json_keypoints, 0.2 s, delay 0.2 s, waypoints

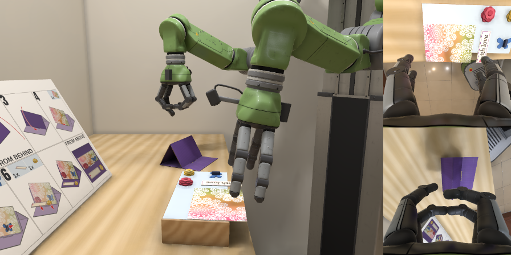R 490 -177 155, 0 0 -100, -64 77 0, 11, tips 18 -25 147, 18 2 117, -18 7 119, -18 -7 120. L 533 267 102, 16 -9 -98, -50 -87 0, 126, tips 18 74 146, 18 -74 147, -18 -74 146, -18 74 147. Base. Camera 807 667 274, -39 -90 -18, -92 40 -1
{"right": {"points": [489.9, -176.9, 275.3, 500.0, -188.7, 155.3, 480.1, -164.7, 155.4], "thumb": [18.3, -24.9, 146.9], "index": [18.4, 2.3, 116.5], "middle": [-18.4, 6.7, 119.2], "ring": [-18.4, -6.8, 119.7]}, "left": {"points": [514.2, 277.4, 220.4, 496.8, 203.4, 102.3, 569.6, 330.1, 102.5], "thumb": [18.4, 74.3, 146.4], "index": [18.4, -73.9, 146.6], "middle": [-18.4, -74.4, 146.5], "ring": [-18.4, 73.7, 146.5]}, "base": [0.0, 0.0, 0.000]}

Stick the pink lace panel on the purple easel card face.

{"right": {"points": [489.9, -177.0, 275.5, 520.1, -212.8, 155.5, 460.4, -140.7, 155.5], "thumb": [18.3, -57.2, 146.7], "index": [18.4, 31.1, 130.2], "middle": [-18.4, 31.3, 130.4], "ring": [-18.4, -31.3, 130.6]}, "left": {"points": [513.7, 278.1, 219.3, 496.4, 204.0, 101.2, 569.2, 330.7, 101.5], "thumb": [18.4, 74.8, 146.0], "index": [18.4, -73.7, 146.2], "middle": [-18.4, -74.2, 146.0], "ring": [-18.4, 75.2, 145.7]}, "base": [0.1, 0.1, 0.000]}
